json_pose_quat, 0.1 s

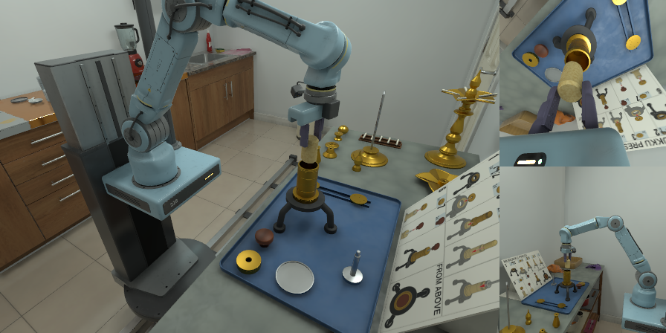R 597 73 266, 0 1 -100, 35 94 1, 34. Base. Camera 786 -509 552, -46 71 -52, 85 53 -3
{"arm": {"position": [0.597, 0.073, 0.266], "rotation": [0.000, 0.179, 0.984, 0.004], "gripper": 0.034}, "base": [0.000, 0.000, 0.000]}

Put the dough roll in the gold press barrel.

{"arm": {"position": [0.594, 0.081, 0.265], "rotation": [0.000, 0.173, 0.985, 0.005], "gripper": 0.033}}
